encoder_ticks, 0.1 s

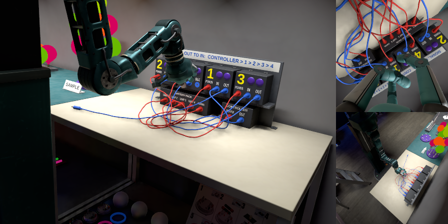R joints 10 6 119 -5 -103 -39, 536 -43 160, 81 19 -55, 43 45 78, 32, tips 0 30 107, 19 11 153, -19 11 152. Torso joints 704. Base. Camera -373 -567 367, 80 52 -29, 56 -82 8
2167,2111,3403,1995,877,1604,32,0,30,107,19,11,153,-19,11,152,704,0,0,2048

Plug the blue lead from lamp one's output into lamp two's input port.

2113,2063,3444,1993,893,1552,32,0,30,107,19,11,152,-19,11,152,704,0,0,2048
